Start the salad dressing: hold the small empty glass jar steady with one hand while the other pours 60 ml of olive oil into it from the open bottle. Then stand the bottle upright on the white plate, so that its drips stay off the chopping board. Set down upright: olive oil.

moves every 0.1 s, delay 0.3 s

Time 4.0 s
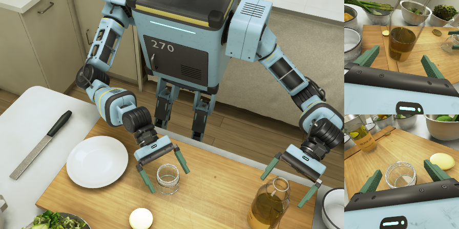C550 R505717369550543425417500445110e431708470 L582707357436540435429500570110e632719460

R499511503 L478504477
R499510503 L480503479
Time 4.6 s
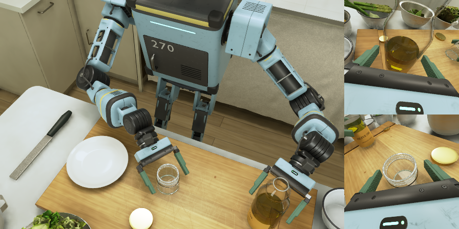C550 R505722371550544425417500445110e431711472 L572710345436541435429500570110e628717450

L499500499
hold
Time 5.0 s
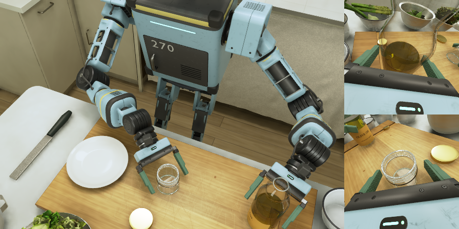C550 R505723372550544425417500445110e430712472 L569710343436541435429500570110e625717446

R500499500500500500460 L500500500500500500460
R500500500500500500460 L500500500500500500460
R500500500500500500460 L500500500500500500460
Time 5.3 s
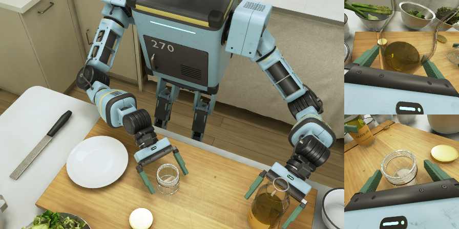C550 R505723372550544425417500445110e430712472 L569710343436541435429500570110e625717446

R500500500500500500460 L500500500500500500490
R500500500500500500490 L500500500500500500490
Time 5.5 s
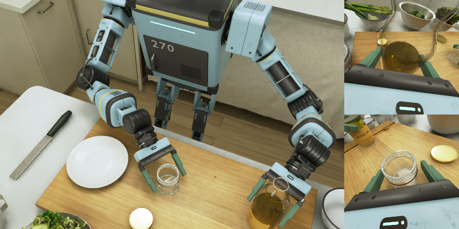C550 R505723372550544425417500445087e430712472 L569710343436541435429500570086e625717446

R500500500500500500490 L500499500500500500490
R500500500500500500490 L499494501
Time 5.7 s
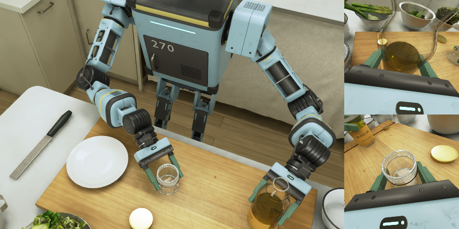C550 R505723372550544425417500445071e430712472 L569710343436541435429500570084e625717446

L497487501500501499500
L492479502497504497500
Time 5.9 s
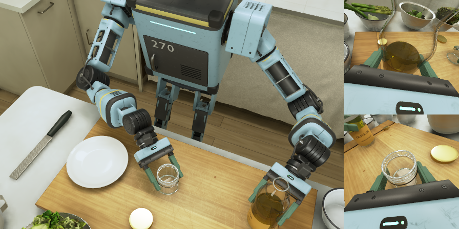C550 R505723372550544425417500445071e430712472 L569710343436541435429500570084e625717446

L488477503494506494500
L485482504493507490500
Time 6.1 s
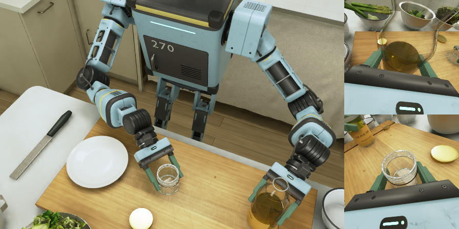C550 R505723372550544425417500445071e430712472 L568709343436541436429500571084e625717446

L484486503491506488500
L482491504490506487500
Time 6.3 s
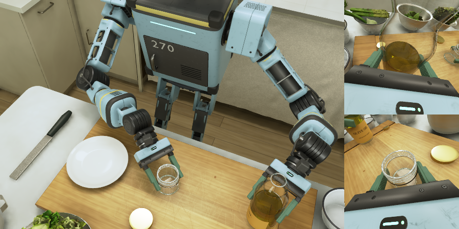C550 R505723372550544425417500445071e430712472 L566704343435542437432504573084e626715444

L480495505490507486500
L479496504491507486500
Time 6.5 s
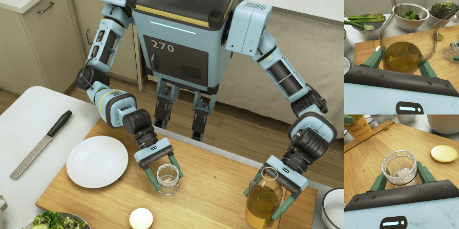C550 R505723372550544425417500445071e430712472 L563701344435544438436514576084e626712442

L479499504492506485500
L479500504492506485500
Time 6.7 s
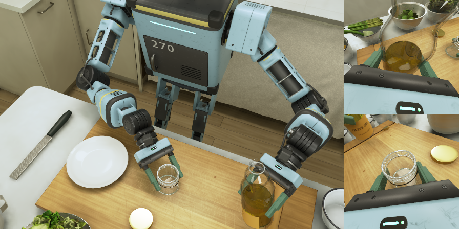C550 R505723372550544425417500445071e430712472 L559700344437546437442526577084e626710440

L480500504492506485500
L481501504492506485500
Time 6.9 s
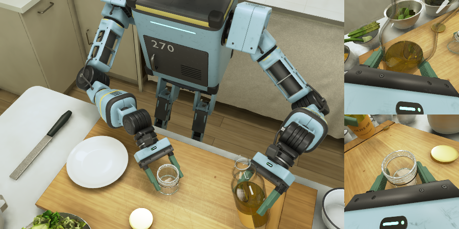C550 R505723372550544425417500445071e430712472 L554700345439549437450537578084e625709438

L481502504492505485500
L482502504493505485500
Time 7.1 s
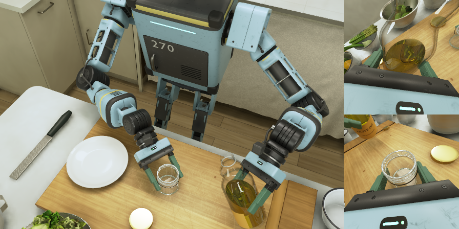C550 R505723372550544425417500445071e430712472 L549700345443553437458547578084e623707435

L482502504493505484500
L483504504493504484500
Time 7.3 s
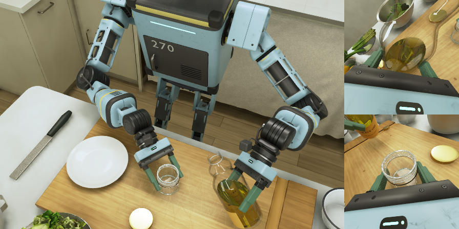C550 R505723372550544425417500445071e430712472 L545701346447556436468556576084e621706433

L483506504493503484500
L485506504493503484500
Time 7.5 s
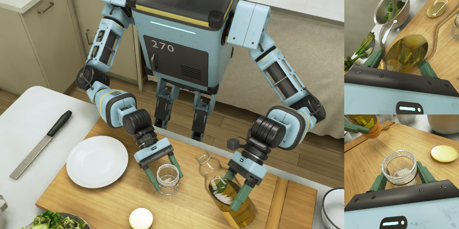C550 R505723372550544425417500445071e430712472 L541702347451558435478563574084e618706430

L488505504492503484500
L491504504493502485500
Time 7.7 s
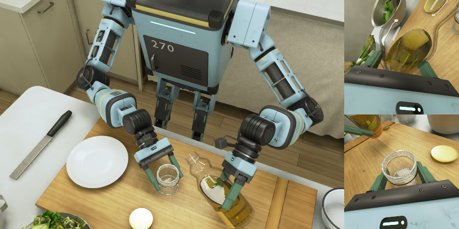C550 R505723372550544425417500445071e430712472 L537704347457561434488569571084e615705428

L495503503494501487500
L498501502494501491500
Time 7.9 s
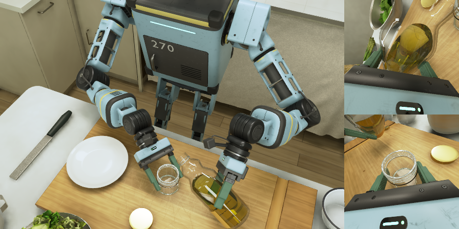C550 R505723372550544425417500445071e430712472 L534705348463563431499574568084e612705426

L499501502495501493500
L500500501497500495500
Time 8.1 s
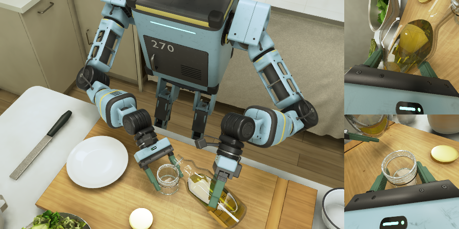C550 R505723372550544425417500445071e430712472 L532707348470563428508577564084e610705424

L500498501498500496500
L500498501498500498500
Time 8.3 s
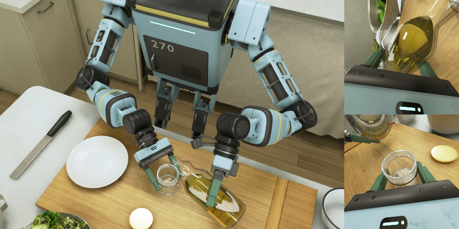C550 R505723372550544425417500445071e430712472 L532707349473562426513578561084e609705423

hold
hold
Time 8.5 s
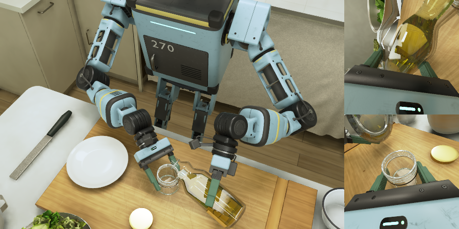C550 R505723372550544425417500445071e430712472 L532708349475562425516579559084e608705423

hold
L501500500498500497500
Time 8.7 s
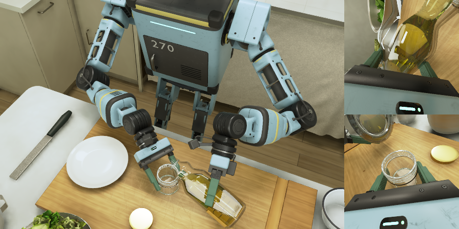C550 R505723372550544425417500445071e430712472 L532708349476561424517579558084e608705423

L501502498496500495500
L500502498496500495500
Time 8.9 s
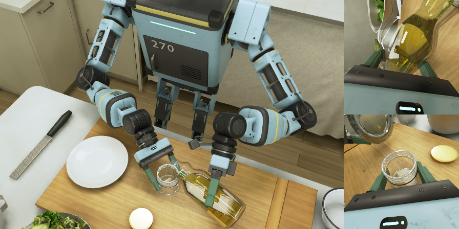C550 R505723372550544425417500445071e430712472 L532708349476561424517579558084e608705423

L500501498496500495500
L500497498496500496500
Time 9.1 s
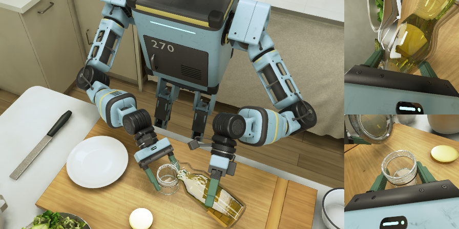C550 R505723372550544425417500445071e430712472 L532708348478560423520580557084e608705423

L500494499497500496500
L500492500497500497500
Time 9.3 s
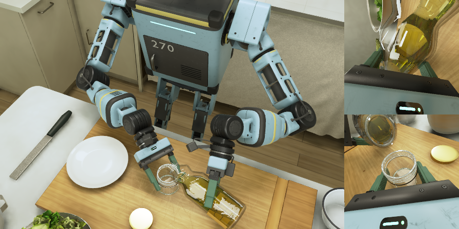C550 R505723372550544425417500445071e430712472 L532709348480559422522581555084e608705423

L500493501497500497500
L501494501498500497500
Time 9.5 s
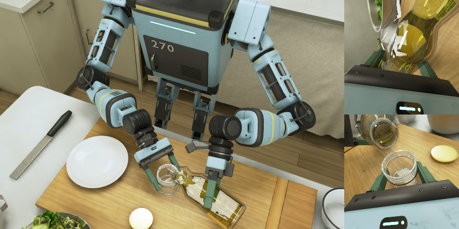C550 R505723372550544425417500445071e430712472 L532709347482557420525581553084e607705423

L500494501498500498500
hold
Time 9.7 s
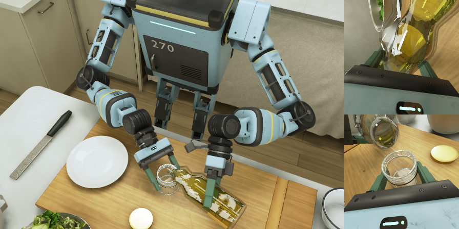C550 R505723372550544425417500445071e430712472 L532708347483556419527582551084e607705422

L500497501
hold
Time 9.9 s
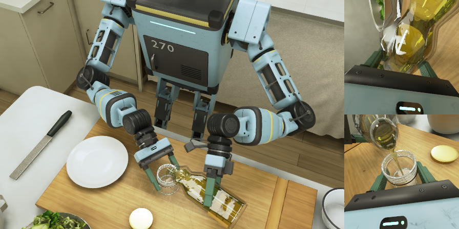C550 R505723372550544425417500445071e430712472 L533707347485556418529582550084e606704422

hold
hold
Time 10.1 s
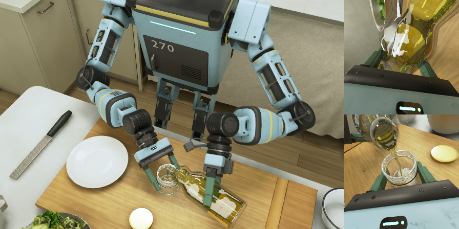C550 R505723372550544425417500445071e430712472 L532706347485555418529582550084e606704422

hold
hold
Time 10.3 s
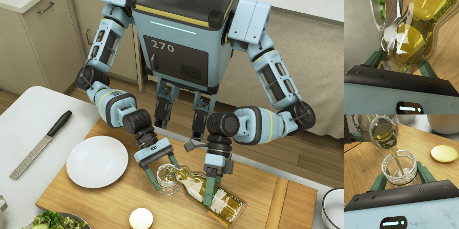C550 R505723372550544425417500445071e430712472 L533706347485555418529582550084e606704422

L500498501499500499500
hold
